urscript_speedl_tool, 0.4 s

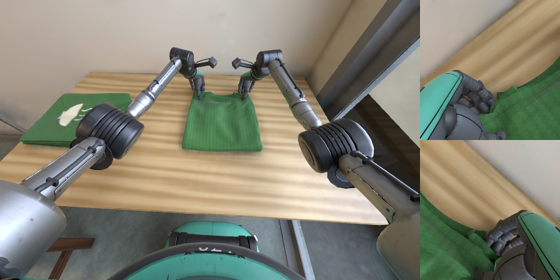R 151 429 560, -9 99 -12, -8 12 99, 32, tips 15 21 125, 21 68 125, 4 68 125, -13 67 122, -27 70 109. L -48 430 573, 8 99 -13, -16 -11 -98, 33, tips 15 -19 125, 21 -67 126, 4 -68 125, -13 -68 122, -27 -72 109. Base. Head 3 46. Camera 1248, -1 82 57, 100 1 0

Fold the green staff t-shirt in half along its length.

speedl(in_tool([0.000, -0.012, 0.004, 0.06, 0.00, 0.00]), a=5) # right
rq_move(233) # right
set_thumb([0.005, 0.043, -0.014]) # right
set_index([0.000, -0.030, -0.007]) # right
set_middle([0.000, -0.018, -0.005]) # right
set_ring([0.000, -0.016, 0.000]) # right
set_little([0.000, -0.019, 0.000]) # right
speedl(in_tool([-0.001, 0.013, 0.002, -0.06, 0.01, -0.01]), a=5) # left
rq_move(255) # left
set_thumb([0.010, -0.085, -0.037]) # left
set_index([-0.002, 0.056, -0.020]) # left
set_middle([0.000, 0.031, -0.010]) # left
set_ring([0.000, 0.018, 0.000]) # left
set_little([0.000, 0.028, 0.000]) # left
set_base([0.000, 0.000, 0.000])
set_head([0.00, 0.00])
